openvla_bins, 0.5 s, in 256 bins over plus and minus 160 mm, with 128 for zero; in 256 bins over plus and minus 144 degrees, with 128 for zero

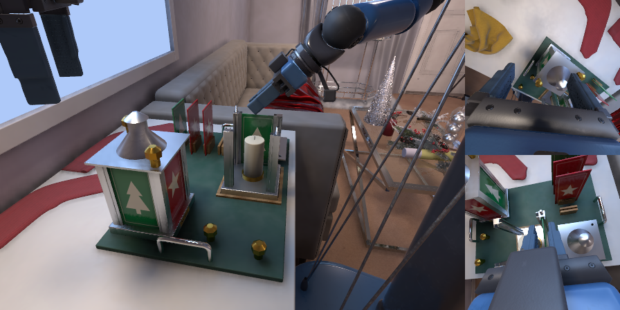R 53 -115 599, -69 55 48, 18 -50 84, 22. L -209 -92 316, -3 85 53, -23 -52 82, 94. Base. Camera 1179, 0 -86 -51

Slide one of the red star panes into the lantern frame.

105 118 106 128 116 118 60 128 128 128 128 128 128 255 128 128 128
